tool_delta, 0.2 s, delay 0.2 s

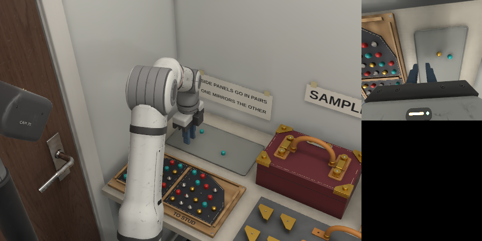R -19 994 1068, -1 100 0, 54 1 84, 20. Camera 1849, -3 65 76, 100 5 0

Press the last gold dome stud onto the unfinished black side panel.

R519554517499500500500
